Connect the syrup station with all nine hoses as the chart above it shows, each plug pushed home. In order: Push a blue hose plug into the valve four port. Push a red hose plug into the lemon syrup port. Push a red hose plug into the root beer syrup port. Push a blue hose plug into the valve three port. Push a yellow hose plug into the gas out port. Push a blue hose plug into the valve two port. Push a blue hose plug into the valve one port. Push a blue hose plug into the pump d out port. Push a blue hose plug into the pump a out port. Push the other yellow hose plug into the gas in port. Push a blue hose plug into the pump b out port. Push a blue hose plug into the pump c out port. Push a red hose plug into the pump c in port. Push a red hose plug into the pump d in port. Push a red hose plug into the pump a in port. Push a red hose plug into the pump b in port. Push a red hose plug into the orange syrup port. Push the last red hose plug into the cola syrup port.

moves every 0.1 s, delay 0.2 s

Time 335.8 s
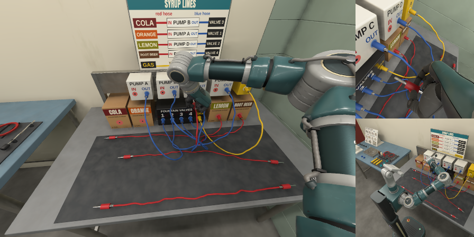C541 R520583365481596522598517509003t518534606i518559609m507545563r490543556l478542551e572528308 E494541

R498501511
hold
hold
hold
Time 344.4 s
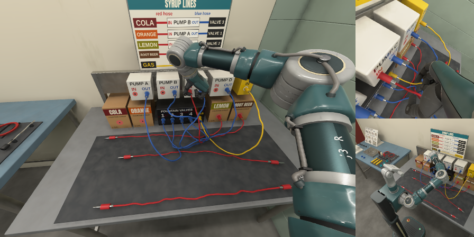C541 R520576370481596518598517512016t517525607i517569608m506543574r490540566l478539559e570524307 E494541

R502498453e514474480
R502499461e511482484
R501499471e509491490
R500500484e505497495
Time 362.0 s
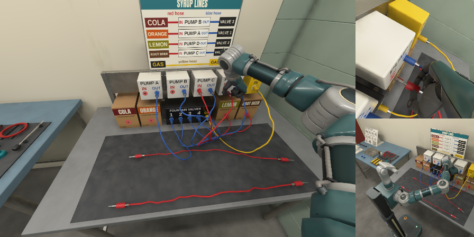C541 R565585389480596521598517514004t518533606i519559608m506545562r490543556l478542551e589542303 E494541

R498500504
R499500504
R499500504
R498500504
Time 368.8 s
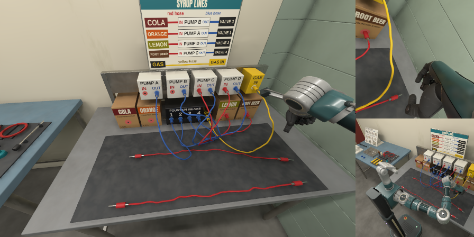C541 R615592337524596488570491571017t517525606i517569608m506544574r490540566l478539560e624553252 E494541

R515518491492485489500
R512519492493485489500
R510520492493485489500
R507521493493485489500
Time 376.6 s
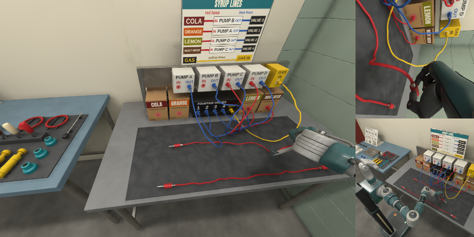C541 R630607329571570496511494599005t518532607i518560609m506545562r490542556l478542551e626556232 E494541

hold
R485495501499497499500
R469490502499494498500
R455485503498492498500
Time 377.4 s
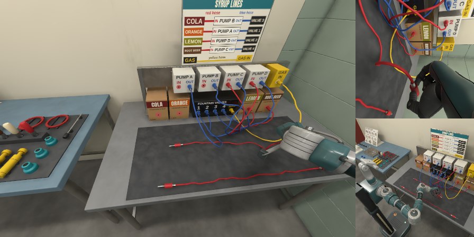C541 R610600330573568504497498600005t518532607i518560609m506545562r490542556l478542551e626556241 E494541

R445482504497490497500
R445482504497489498500
R445482504497489498500
R445482504497490497500
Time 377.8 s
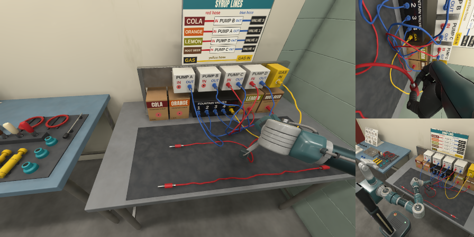C541 R588592333575565513482502598005t518532607i518560609m506545562r490542556l478542551e623555257 E494541

R444482504497490497500e478486549
R444482503497489498500e473480547
R445481503497489498500e471481544
R446482505497488497500
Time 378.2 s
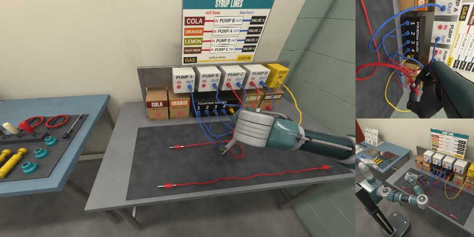C541 R562583335574563523464508593005t518532607i518560609m506545562r490542556l478542551e614550278 E494541

R447483508496486496500
R450485511496484496500
R454486514496483496500t501524484r500501500
R459489516495482496500
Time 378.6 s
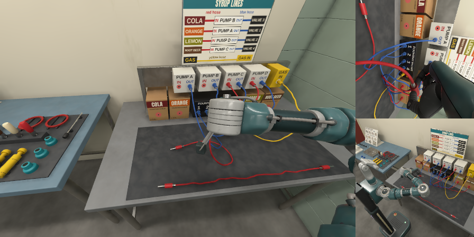C541 R540576339572560534447515584005t518532607i518560609m506545562r490542556l478542551e600544294 E494541

R464491517495481496500
R470493518495481496500
R473494518496481496500e492493505
R476495519496481496500
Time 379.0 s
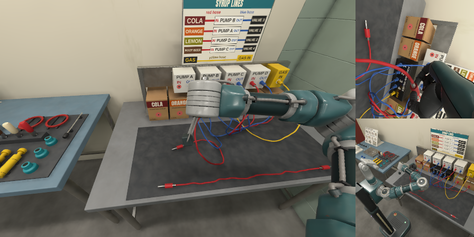C541 R525572347565559548428525565005t516532607i518560609m506545562r490543556l478542551e592542301 E494541

R478496519496481496500
R480498520495481496500
R480497520495481495500
R481497520496481495500
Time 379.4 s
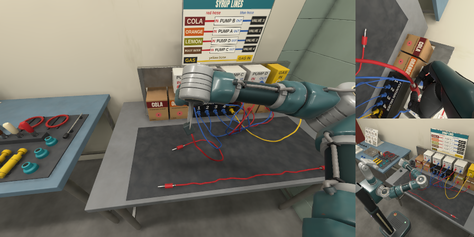C541 R516570355555559559417533545005t516532607i518560609m506545562r490543556l478542551e589541303 E494541

R481497520496481496500
R482498522495481496500
R481497525495482496500
R481498530496482496500
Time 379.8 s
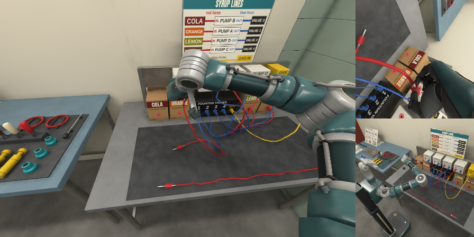C541 R507569366540561569410542515005t515533607i518560609m506545562r490543556l478542551e584541306 E494541

R482499535496483496500
R486501538498489497500
R490501538499495498500
R494501531500498499500e479500508
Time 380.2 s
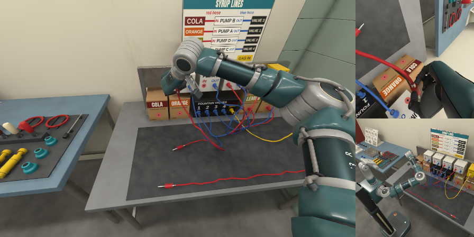C541 R499569381527564572412547492005t515533607i518560609m506545562r490543556l478542551e575541310 E494541

R497502522e487499504
R499501511
R499500503
hold
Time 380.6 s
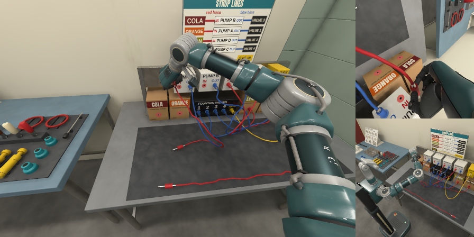C541 R498569391526564572412547490005t515533607i518560609m506545562r490543556l478542551e568541313 E494541

hold
hold
hold
R506512501500502500500
R512523503499503500500
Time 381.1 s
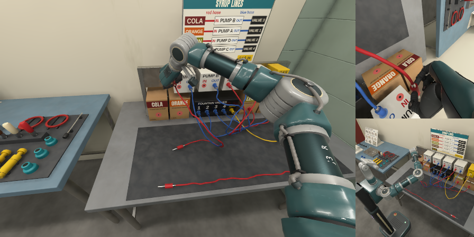C541 R498569391526564573412547491005t515533607i518560609m506545562r490543556l478542551e568541313 E494541

R516529505499504500500
R515526505499503500500
R510521508499502500500
R505512512500502500500
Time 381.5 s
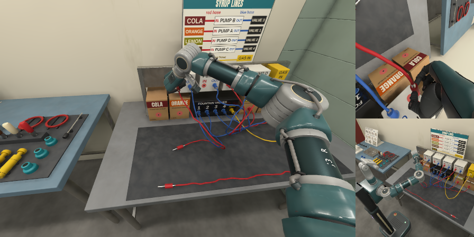C541 R503579393529565570412547494005t515533607i518560609m506545562r490543556l478542551e572547312 E494541

R501506508t505523485i506476481
hold
R500500499
hold
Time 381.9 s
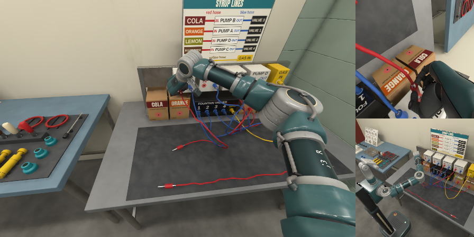C541 R505583397531565570412547495005t516532607i518560609m506545562r490543556l478542551e571548313 E494541

hold
hold
R497498498498496499500
R496496498497493499500
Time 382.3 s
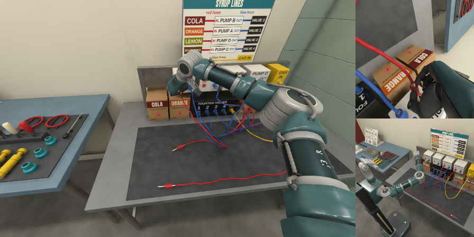C541 R505583397531565570412547495005t517532607i518560609m506545562r490543556l478542551e571548313 E494541

R497496498498494500500
hold
hold
hold
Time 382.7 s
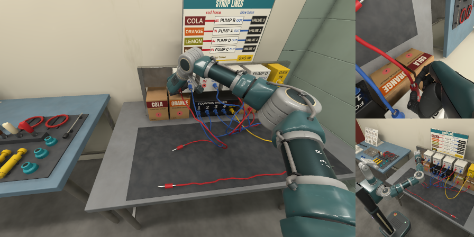C541 R504581396526567570413547487005t517532607i518560609m506545562r490543556l478542551e570548313 E494541

R499501499
R499501500
R498502501
R498502501
R498502502
R499502502
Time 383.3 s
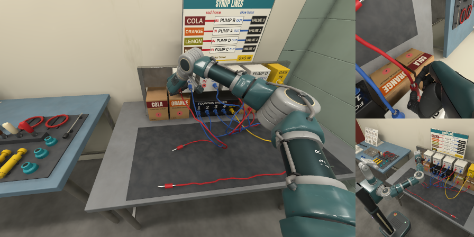C541 R504582397526567570413547487005t517532607i518560609m506545562r490543556l478542551e569549313 E494541

R498502502500501500500
R498501503
R498500503
R499500504
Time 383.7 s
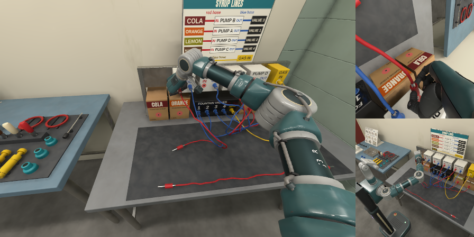C541 R504583399526567570412547488005t517532607i518560609m506545562r490543556l478542551e568549314 E494541

R499500504
R499499504
R499499504
R499499503
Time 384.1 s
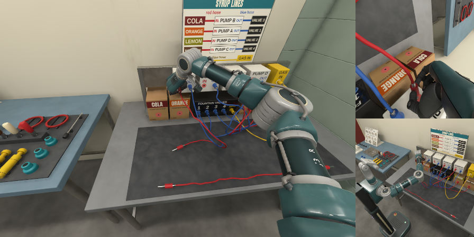C541 R504583401526567569412547488005t518532607i518560609m506545562r490543556l478542551e566549314 E494541

R499500502
R500500498
R500500498
hold
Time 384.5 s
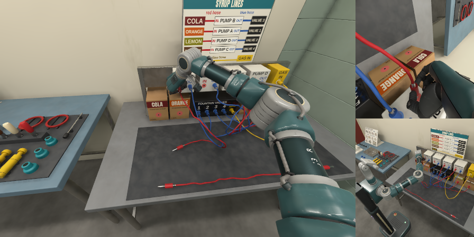C541 R504583401526567570412547488005t518532607i518560609m506545562r490543556l478542551e566549315 E494541

hold
hold
hold
R499500499
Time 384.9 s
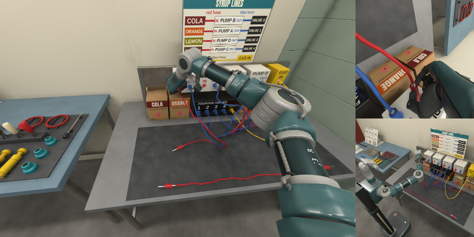C541 R504583401526567570412547488005t518532607i518560609m506545562r490543556l478542551e566549314 E494541

R499500500
R499501503
R499501507501500500500
R499501510502499500500
R499501512503499500500
R499501511503499500500
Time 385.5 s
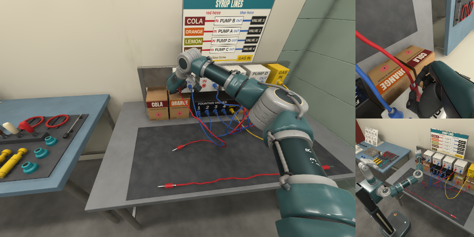C541 R503583404525566571413547488005t520532607i518560608m506545562r490543556l478542551e564549315 E494541

R499500512504499500500t499524484i505477484
R500501515503499500500
R500501515t500524484i505478485
hold
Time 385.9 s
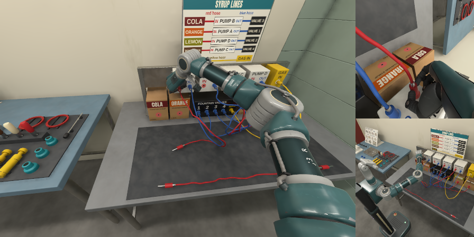C541 R503583408524564573413547488005t521532607i518559608m506545562r490543556l478542551e562550316 E494541

R500501507
hold
hold
R500500500
R500500495
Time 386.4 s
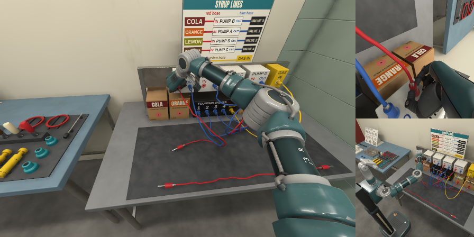C541 R503583409524564573413547487005t522532607i518559608m506545562r490543556l478542551e561550317 E494541

R500499494
hold
hold
R499499497 B500500500
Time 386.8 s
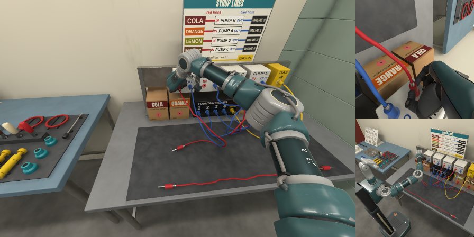C541 R503583407524563574413547488005t521532607i518560608m506545562r490543556l478542551e563550315 E494541

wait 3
Rt500521487i505479486
Rt500509495i502490495
Rt500499500i500501500
hold
Rt500498500i500502500
